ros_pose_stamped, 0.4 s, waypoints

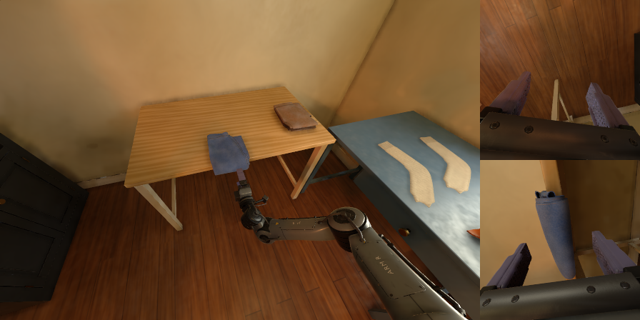R 661 -106 794, 100 2 -7, -7 0 -100, 92. L 301 564 973, 0 0 -100, 43 90 0, 84. Base. Head -12 50. Camera 235 -16 1449, 63 -13 -77, -21 -98 0
right_pose: {position: {x: 0.6611, y: -0.1056, z: 0.7937}, orientation: {x: -0.522, y: 0.512, z: -0.477, w: 0.487}}
right_gripper: {position: 0.0921}
left_pose: {position: {x: 0.3007, y: 0.5641, z: 0.9728}, orientation: {x: 0.220, y: 0.975, z: 0.000, w: 0.000}}
left_gripper: {position: 0.0841}
base: {forward: 0.0000, left: 0.0000, turn_left: 0.000}
head: {pan: -0.210, tilt: 0.874}

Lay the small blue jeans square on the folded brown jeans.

right_pose: {position: {x: 0.7394, y: -0.1012, z: 0.8008}, orientation: {x: -0.523, y: 0.512, z: -0.477, w: 0.486}}
left_pose: {position: {x: 0.3006, y: 0.5641, z: 0.9728}, orientation: {x: 0.220, y: 0.975, z: 0.000, w: 0.000}}
base: {forward: 0.0002, left: 0.0000, turn_left: 0.000}
